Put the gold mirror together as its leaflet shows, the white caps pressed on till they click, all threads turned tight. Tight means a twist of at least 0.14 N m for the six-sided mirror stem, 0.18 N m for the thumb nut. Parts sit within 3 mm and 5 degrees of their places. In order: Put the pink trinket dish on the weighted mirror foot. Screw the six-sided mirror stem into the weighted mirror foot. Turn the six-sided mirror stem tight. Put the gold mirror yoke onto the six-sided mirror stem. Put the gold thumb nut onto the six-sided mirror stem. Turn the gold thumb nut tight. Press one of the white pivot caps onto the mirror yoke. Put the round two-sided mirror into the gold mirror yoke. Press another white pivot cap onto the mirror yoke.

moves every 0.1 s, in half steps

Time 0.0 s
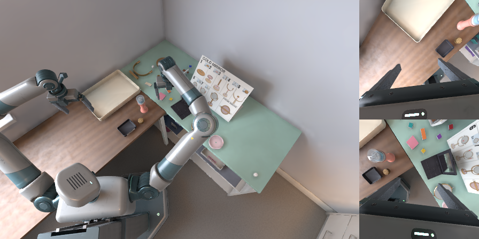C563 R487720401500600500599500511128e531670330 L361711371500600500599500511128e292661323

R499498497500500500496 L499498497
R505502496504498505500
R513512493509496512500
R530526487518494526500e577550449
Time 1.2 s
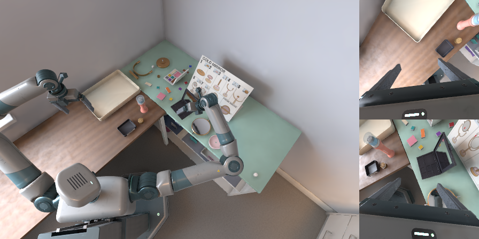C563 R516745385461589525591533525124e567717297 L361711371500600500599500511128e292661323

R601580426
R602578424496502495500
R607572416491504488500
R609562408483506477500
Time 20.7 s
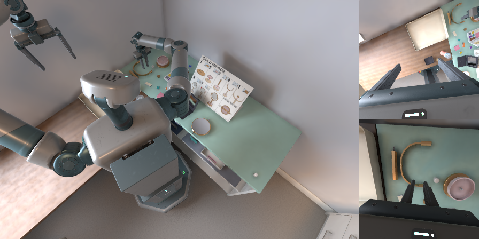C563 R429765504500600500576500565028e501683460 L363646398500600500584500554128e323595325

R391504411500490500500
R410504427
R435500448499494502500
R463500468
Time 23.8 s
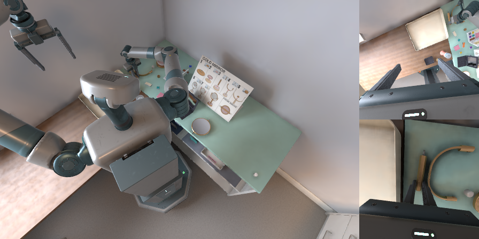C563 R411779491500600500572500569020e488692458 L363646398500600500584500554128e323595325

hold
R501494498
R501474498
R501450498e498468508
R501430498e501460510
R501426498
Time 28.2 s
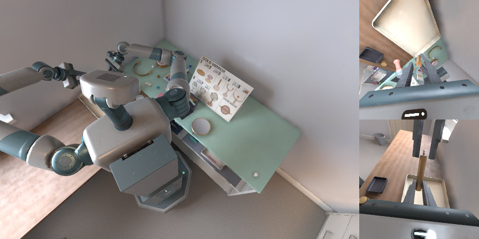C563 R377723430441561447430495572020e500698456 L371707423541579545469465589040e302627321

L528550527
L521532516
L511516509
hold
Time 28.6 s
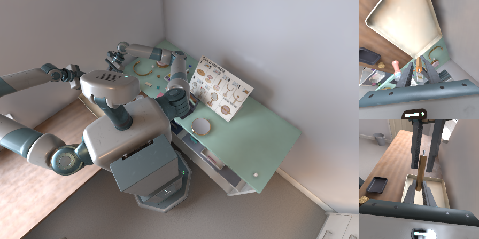C563 R377723430441561447430495572020e500698456 L374713426541579545469465589040e304629328

L503500499
hold
hold
L501498498500500500467
hold
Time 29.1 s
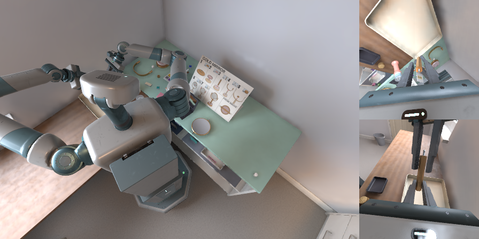C563 R377723430441561447430495572020e500698456 L374713426541579545469465588021e304629328

hold
hold
R501498498502500501525
hold
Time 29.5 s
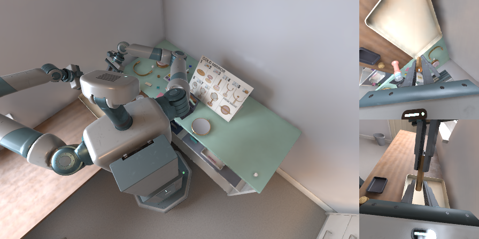C563 R377723430441561447430495572042e500698456 L374713426541579545469465589017e304629328

hold
hold
R504496500
R516484509
R528472520
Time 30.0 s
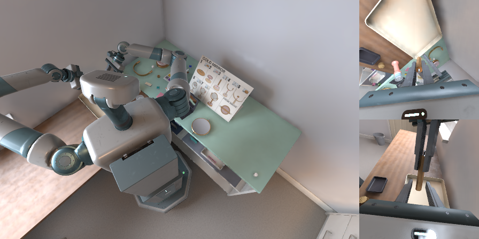C563 R378723431441561447430495572045e501698457 L374713426541579545469465589017e304629328

R536462530
R536460530
R527470522
hold
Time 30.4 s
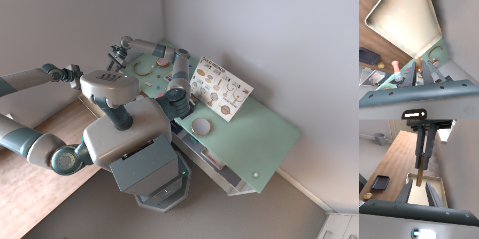C563 R383717436441561448431494572045e505695457 L374713426541579545469465589017e304629328

hold
hold
hold
B500500498
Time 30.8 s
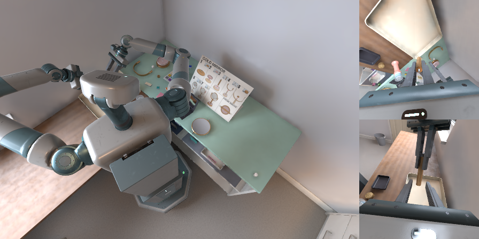C563 R384716436441561447431495572045e505695457 L374713426541579545469465589017e304629328

B500500492
B500500484
B500501476
B500501468
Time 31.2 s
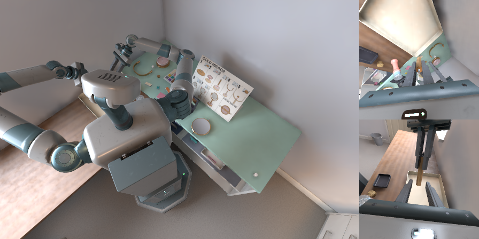C563 R391717440438561451435495576045e512695455 L381713431543579543474465590017e305629335

R503498499 B500500460
B500500453
B500501447
B500501440
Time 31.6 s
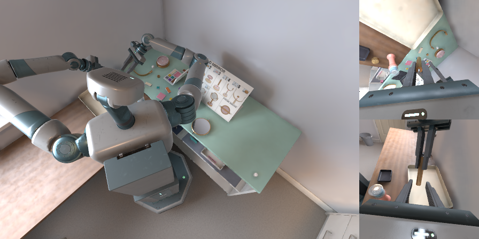C563 R409717448432561459445495583045e532695446 L397713440548579537486465593017e310629356

B500501435
B499502430
B499502426
B500501423
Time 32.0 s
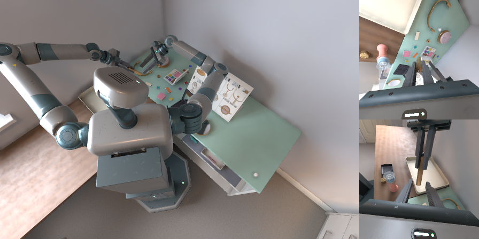C563 R443716455424561477467495594045e559695426 L430713450556579524509465593017e323629386

B500501421
B500501419
B500501419
B500502420
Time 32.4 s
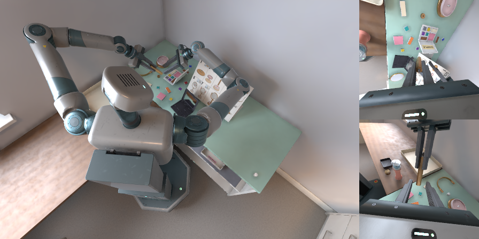C563 R480717454421561496491495599045e585695398 L466713452560579510532465588017e346629417

B500502421
R497498496 B500501422
B500501426
B500501430
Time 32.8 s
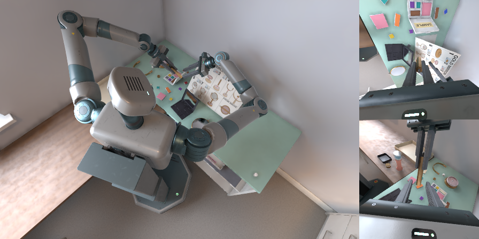C563 R513717444422561515514495599045e602695365 L499713446561579495551465579017e375629440

B500501434
B500501439
B499501446
B499501453
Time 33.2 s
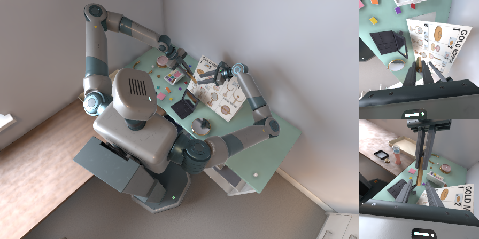C563 R536717432426561528532495595045e610695336 L522713436559579485565465568017e401629453

B500501459
B500501467
B500500475
B500500483
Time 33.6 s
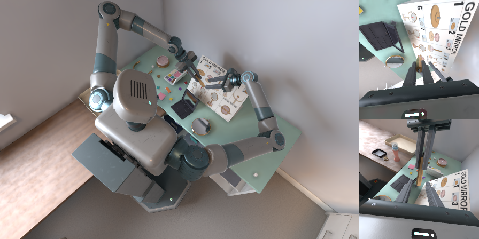C563 R547717424429561535541495591045e612695320 L534713429557579479571465562017e416629458

B500500491
hold
hold
hold
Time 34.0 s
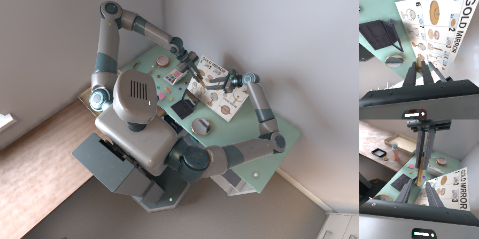C563 R548717423430561536542495591045e612695317 L535713429557579479571465561017e418629458

hold
hold
L489502512498496503500
L474508529495490509500
L451516562491480516500
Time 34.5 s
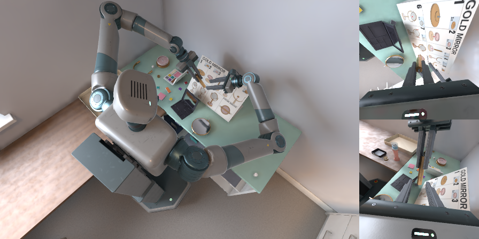C563 R548717423429561536542495591045e612695317 L534713431556580479571467563017e417629458

L431524590488472521500
L418530610485466526500e450520504
L410534619486462529500e458516502
L407534624486458529500e462510499
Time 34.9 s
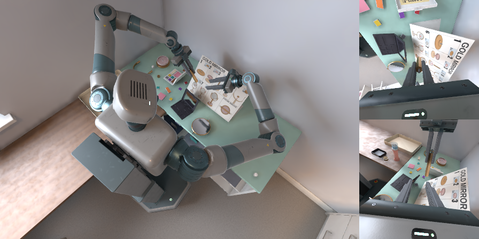C563 R548717423430561536542495591045e612695317 L522718447548586482562482576017e408633459

L406534626488456530500
L406532626490456531500
L403532627490456531500e478532506
L403534627492456530500e485528506
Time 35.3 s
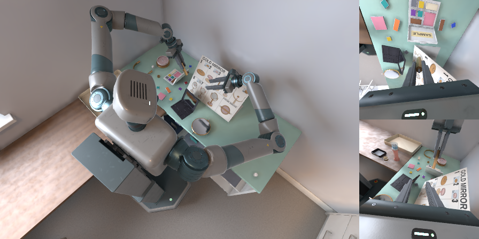C563 R548717423430561536542495591045e612695317 L507724469537592486543497590017e403635459

L403534627493454528500
L404532630496452528500e500534509
L403534631498452529500
L403534631498452529500
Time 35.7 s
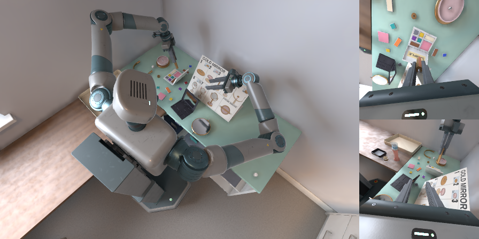C563 R548717423430561536542495591045e612695317 L491730490525596490518506598017e400640460

L404534630500452528500
L405530628501452526500
L405530628504452525500e539542513
L406530626507452525500e549544514
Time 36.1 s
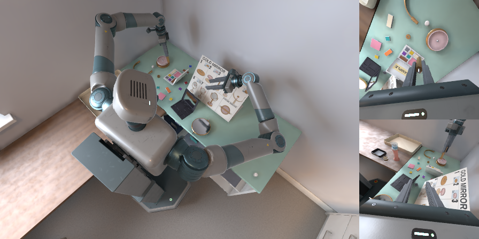C563 R548717423430561536542495591045e612695317 L476736512513599494490507599017e404645462

L410534619507454525500e561550514
L425540600507462520500e567546512
L444544574506470515500e561546509
L468540544506482510500e545538505
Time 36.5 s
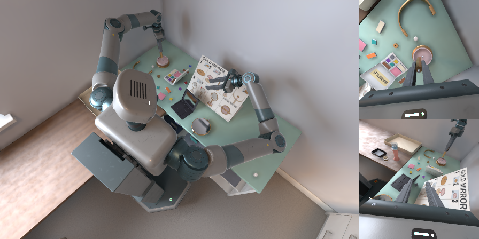C563 R548717423430561536542495591045e612695317 L463743530503600498466503594017e412653464

L484532521
L496520507
hold
hold
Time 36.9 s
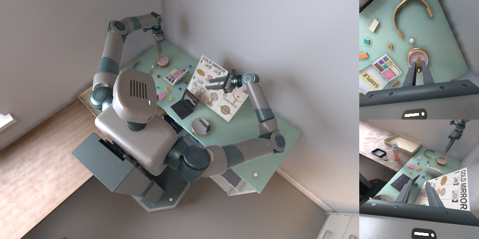C563 R548717423430561536541495591045e612695317 L461747533500600500463500593017e415656464

hold
hold
hold
hold
L500494496
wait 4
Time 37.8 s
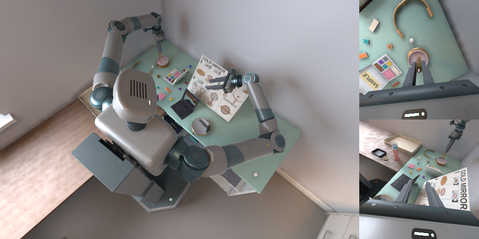C563 R548717423430561536541495591045e612695317 L461747533500600500463500593017e415656464

L507496495
L516496495
L524496495
L526496494
